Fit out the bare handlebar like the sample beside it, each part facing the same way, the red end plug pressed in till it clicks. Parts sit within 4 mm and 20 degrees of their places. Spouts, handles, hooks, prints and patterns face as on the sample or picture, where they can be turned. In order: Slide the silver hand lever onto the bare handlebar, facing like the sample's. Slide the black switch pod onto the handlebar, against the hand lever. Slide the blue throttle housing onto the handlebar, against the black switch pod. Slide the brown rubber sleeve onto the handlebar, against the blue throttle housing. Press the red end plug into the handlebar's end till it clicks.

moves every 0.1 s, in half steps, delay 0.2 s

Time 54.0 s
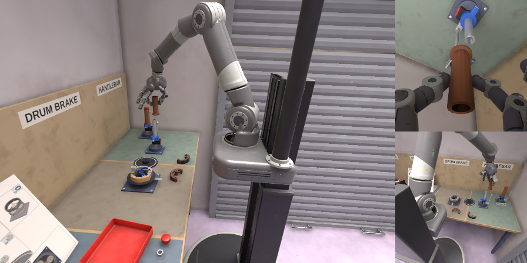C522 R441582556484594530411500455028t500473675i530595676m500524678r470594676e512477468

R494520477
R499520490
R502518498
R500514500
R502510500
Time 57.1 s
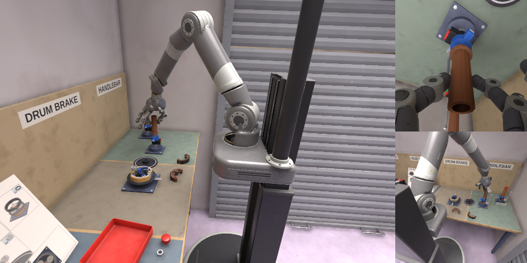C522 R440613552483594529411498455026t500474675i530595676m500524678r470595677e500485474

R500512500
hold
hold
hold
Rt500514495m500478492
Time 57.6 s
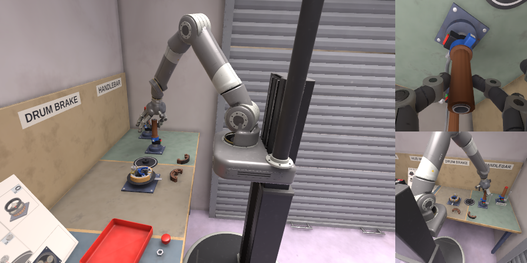C522 R440616551483594529411498455026t500474675i530595676m500524678r470595677e499486475

R500496500t500505499m500492498
Rt500499500m500501500
Rt500498500m500502500
Rt500497500m500503500
R500498500t500496500m500503500
R500484500t500493500i500514493m500506500r500514492
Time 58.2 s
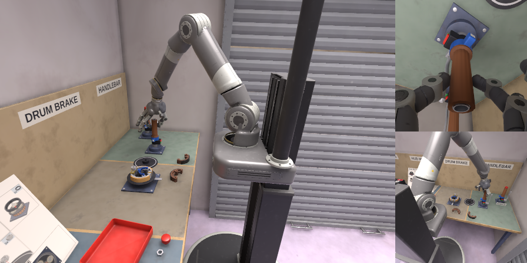C522 R440616552483594529411498455031t500472676i530595676m500526678r470595677e499486475

R502468498t500495500i500517491r500517491
R508450487i500516490r500516490
R516440473i500516489r500514490
R528444441t500499500i500512491r500511491
R537460409i500509493r500513490
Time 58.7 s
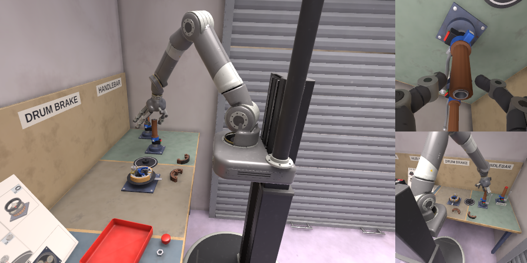C522 R441608550483594529411498455043t500465676i530612666m500532678r470612667e505480470

R538480391
R533496384r500504496
R528506380i500501499
R526510381498504498500i500501499
R526512381493512497500
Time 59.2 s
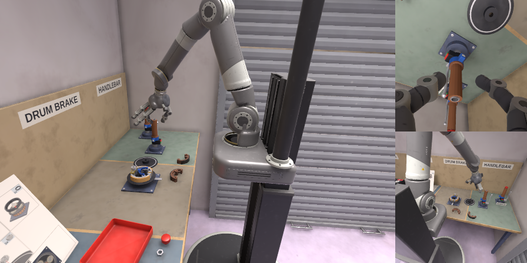C522 R450600523482594529411497455044t500465676i530624658m500533678r470624657e523471454

R525512383491520495500
R523512383487532494500
R523512383481542493500
R523512385479546493500
R525512383477548495500
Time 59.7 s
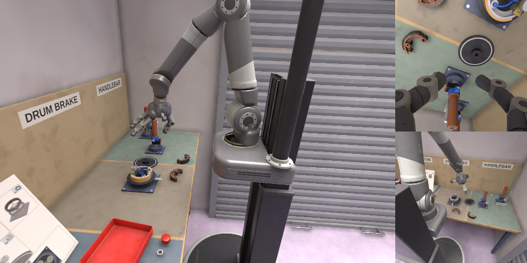C522 R457603490490596525404497474044t500465676i530625657m500533678r470624657e532469449

R526512381477550497500
R524512381478550499500
R522512381476548504500
R520510382477548506500
R512510381477548506500
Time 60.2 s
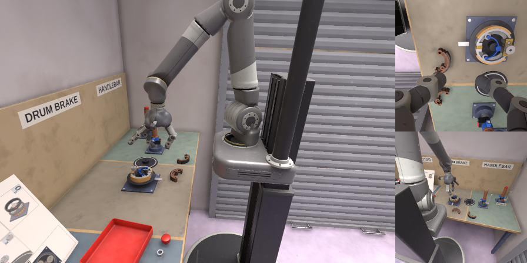C522 R464607457500600508402498520044t500465676i530625657m500533678r470624657e535468447

R500512381479548507500
R490512378481546509500
R488510378481542511500
R490510378484540513500
R494512382486538512500
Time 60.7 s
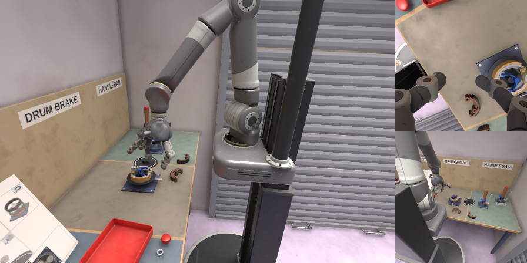C522 R465610424492599492421498561044t500465676i530625657m500533678r470624657e536468443

R500514395487534510500
R505516410489530510500
R508516420490526512500
R513518439491520509500
R520518459495516507500
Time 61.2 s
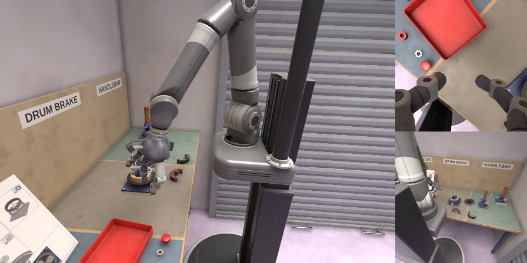C522 R465614396479597487445499583044t500465676i530625657m500533678r470624657e533469435

R521518466497512505500
R522518468497512505500
R522520468497512505500
R528526473497510505500
R540536484497508505500
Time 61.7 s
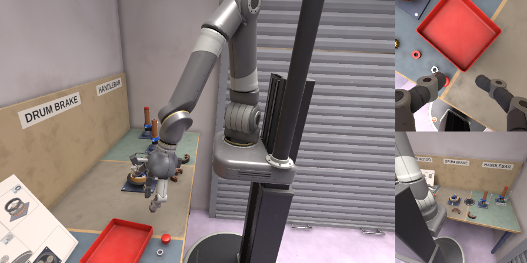C522 R470619384471595487457499590044t500465676i530625657m500533678r470624657e534471425

R547542489498508502500
R540540494
R526534496
R514522500
hold
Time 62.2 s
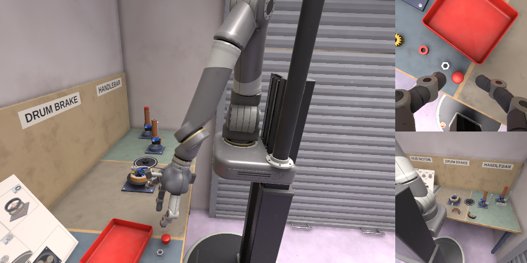C522 R480629380468594488463500593044t500465676i530625657m500533678r470624657e539475410

hold
R500498500
hold
R500510498
R495524495500498500500
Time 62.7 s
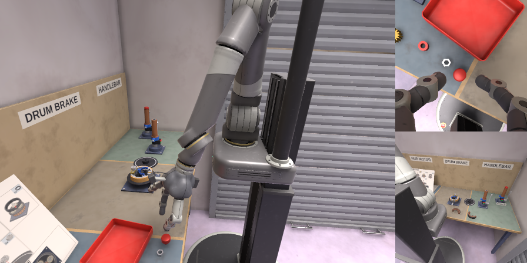C522 R482631380469594488463500593044t500465676i530625657m500533678r470624657e540476409

R485542484500492502500
R479560479500488500500
R488566488500490500500
R505560505498492500500
R516544514
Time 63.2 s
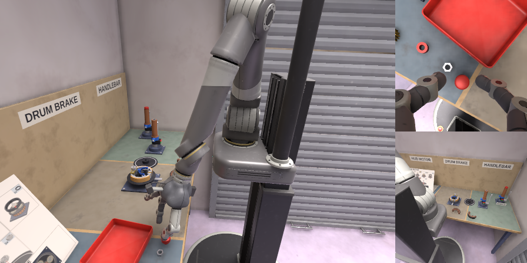C522 R478642377469594486457499590044t500465676i530625657m500533678r470624657e532485394

R517530516
R514522514
R512518512
R507510509
R503504506
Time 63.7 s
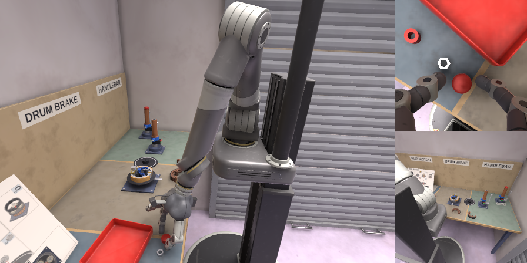C522 R482652380469594484455500589044t500465676i530625657m500533678r470624657e530492385

hold
R500500500
Rt500502500m500498500
Rt500510500m500489500
Rt500512500m500488500
Rt500512500m500489500
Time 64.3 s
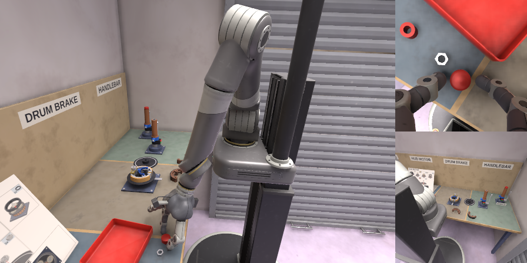C522 R483653381469594484455500589042t500466676i530625657m500532678r470624657e530493385

Rt500504499i500499501m500495498r500499501
Rt500504498i500494505m500491496r500495505
Rt500506497i500493506m500487495r500493506
Rt500507497i500492506m500488496r500493506
Rt500509497i500492506m500488496r500492506
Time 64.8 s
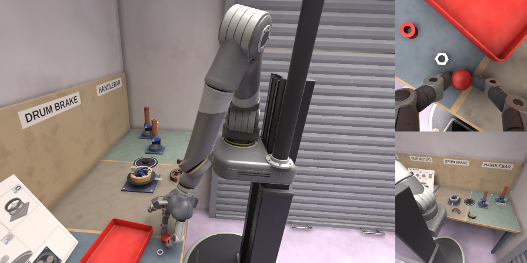C522 R483653381469594485455500589027t500473676i530621660m500523678r470622659e530493385

Ri500492506r500492506
Rt500508498i500492505r500492506
Ri500492505r500492505
R495490495i500492505r500493505
R488478488i500492505r500495503
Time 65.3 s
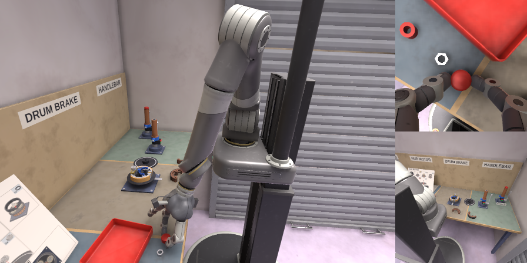C522 R482653381469594484455500589026t500474676i530609669m500523678r470610669e530493385

R476458477i500492505r500496502
R467438469i500494503r500500499
R468414473r500498501
R471394484500502500500r500496502
R473388508500506500500i500498500r500494503
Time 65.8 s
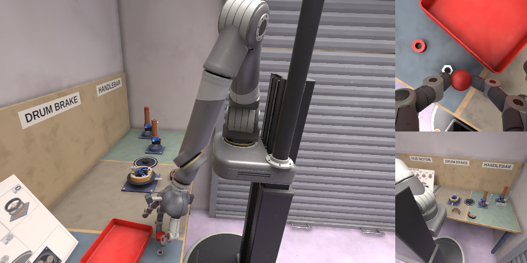C522 R477642375469594485455500589026t500474676i530598675m500523678r470604672e531482400

R468392531500512500500
R460406557500516500500
R453424578502520500500i500499501r500497501
R447446593502522500500
R442464600500522500500
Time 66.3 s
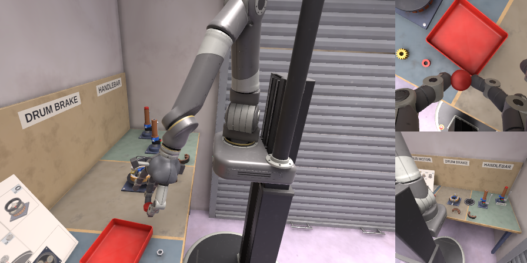C522 R468613383468594487464500593026t500474676i530595676m500523678r470598675e538469431

R443478606500520500500
R448486611502520500500
R455488614502520500500
R463488615500518500500
R471488618500518502500
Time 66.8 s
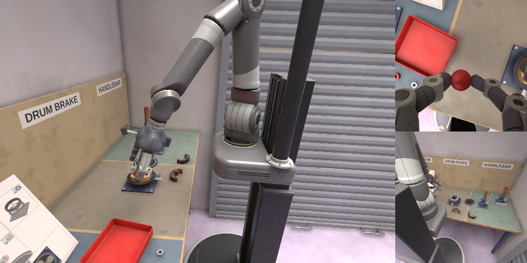C522 R453605412467594494483500599026t500474676i530594677m500523678r470595676e539468443

R480488620502520502500
R488488621502520500500
R496488622502520500500
R506488622502520500500
R514486621502520500500
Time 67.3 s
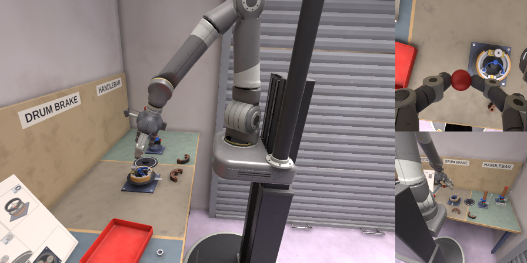C522 R447601445466594499501501600026t500474676i530594677m500523678r470595676e542467450

R524486618502522500500
R532484615502524500500
R532484617502526500500
R528482617502526500500
R512484618504526499500
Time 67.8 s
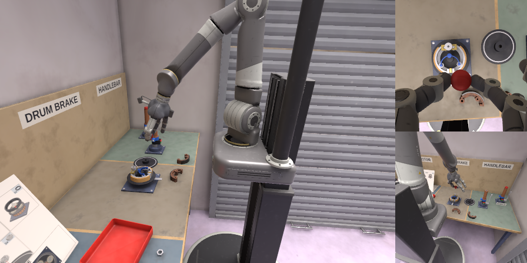C522 R453597478466594506521501598026t500474676i530594677m500523678r470595676e550467457

R494484618504526499500
R480484618502526500500
R472484620502524500500
R473488613502520500500
R476496607502516500500
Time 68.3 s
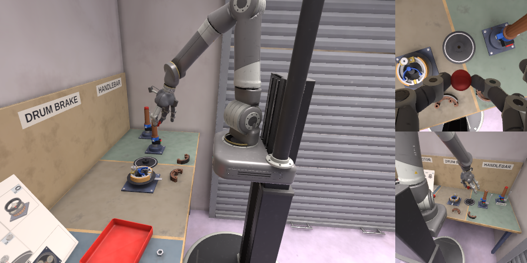C522 R454592511469594514544501590026t500474676i530594677m500523678r470595676e534468451

R477504601502512500500
R478516594
R482526582502504502500
R488524556
R493516531
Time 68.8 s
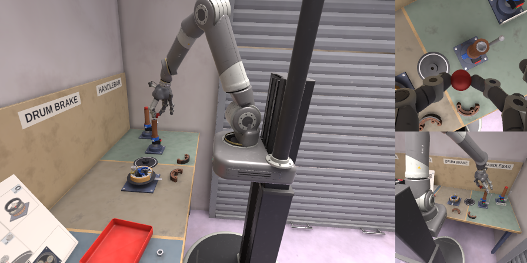C522 R447593539472594518554500584026t500474676i530594677m500523678r470595676e508477456

R498506510
hold
hold
hold
R490500512
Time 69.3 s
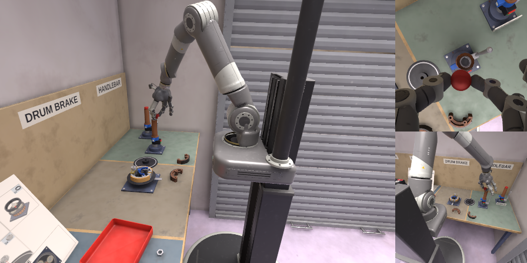C522 R446597546471594519555500584026t500474676i530594677m500523678r470595676e504479459

R480502525
R478508526
R481514519
R490514512
R497514505
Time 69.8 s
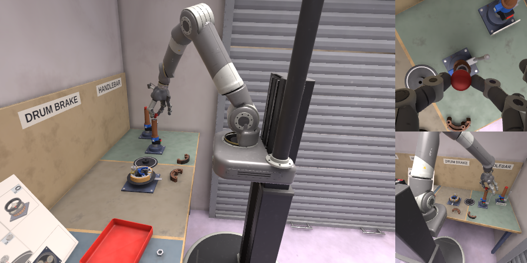C522 R442598550471594519555500584026t500474676i530594677m500523678r470595676e499482462

R500514500
R500514500
R500508500
hold
hold
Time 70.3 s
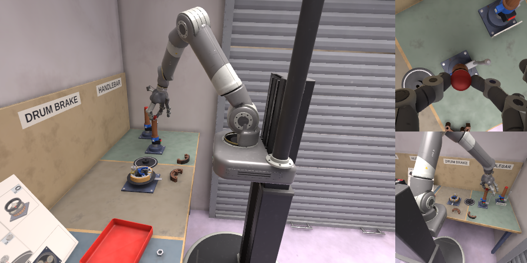C522 R441602551471594519555500584026t500474676i530594677m500523678r470595676e497484463

hold
R500500500
R500504500t500514495i500504498m500480493r500503499
R500508500t500521492m500469487
R500512500t500523491i500502499m500466485r500501500
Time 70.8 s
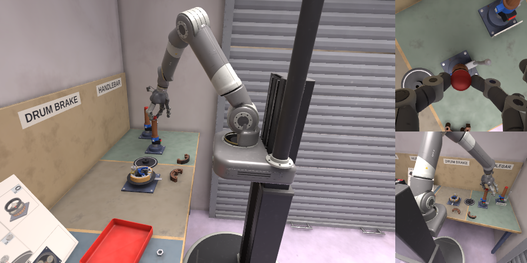C522 R441602551471594519555500584026t500474676i530595676m500523678r470596676e497484463

R500512500i500499500r500498501
R502512500i500498501
R502518500
R500520500r500498500
hold
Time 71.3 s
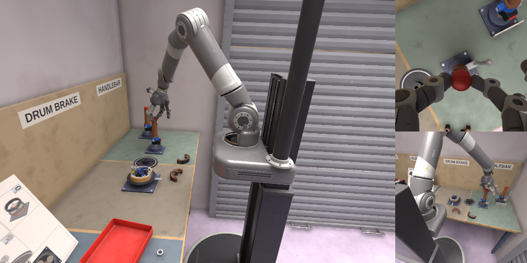C522 R441604551470593520555500584024t500475675i530596676m500523677r470596676e497484464

hold
R500512500
R500508500
R500506500
R500502500
R500498500
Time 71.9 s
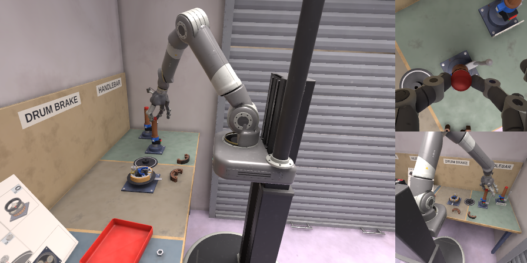C522 R441604551471594519555500584024t500475675i530595676m500523677r470595676e497484464

R500496500
hold
R500496500
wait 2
R500498500t500511496m500482493
R500500500t500501500m500499500
Rt500499500m500501500
Rt500498500m500502500
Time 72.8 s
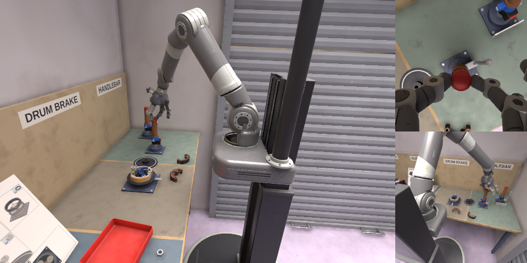C522 R441603551471594519555500584028t500473676i530595676m500524678r470595676e497484464

Rt500497500m500503500
R500498500t500492500i500508496m500508500r500509496
R500488500t500489500i500517491m500511500r500516492
R502472500t500492500i500520488m500508500r500517490
R504450497t500496500i500518487r500516489
R505434495r500514490
R511426492i500508493
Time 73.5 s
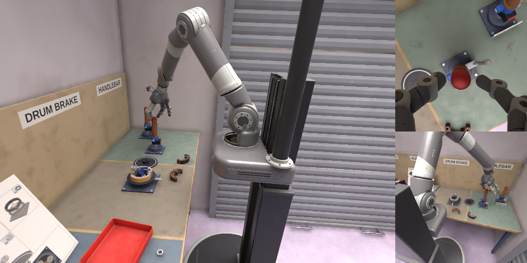C522 R441599551471594519555500584049t500463676i530613666m500535678r470611667e499482462

R515424492i500505496r500506495
R517424491r500503497
R515432490e533482481
R511448492
R507468495
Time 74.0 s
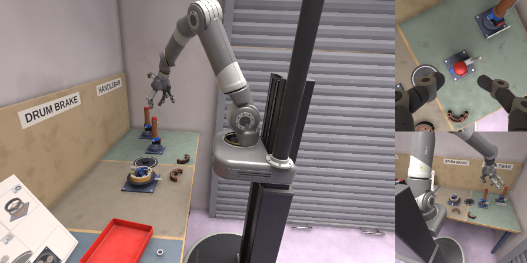C522 R445578549471594519555500584050t500463676i530625657m500536678r470624658e511475456

R504484499
hold
hold
hold
hold
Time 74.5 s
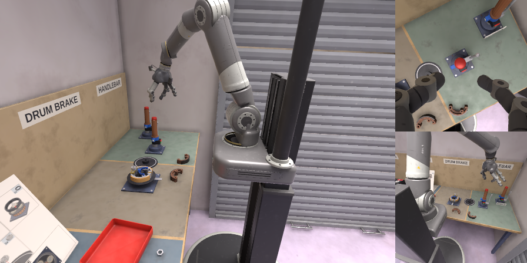C522 R446572548471594519555500584050t500463676i530624657m500536678r470624657e513474455

hold
hold
hold
hold
hold
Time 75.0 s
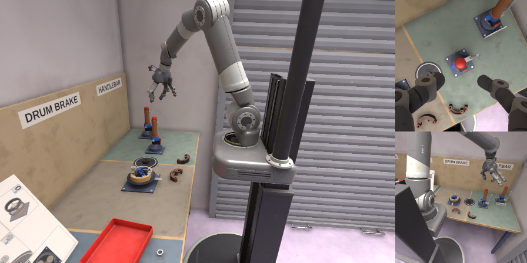C522 R446572548471594519555500584050t500463676i530624657m500536678r470624657e513474455

hold
hold
hold
hold
hold
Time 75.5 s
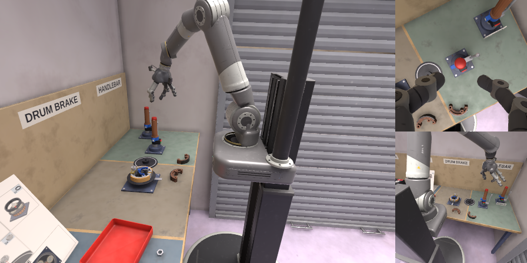C522 R446572548471594519555500584050t500463676i530624657m500536678r470624657e513474455

done
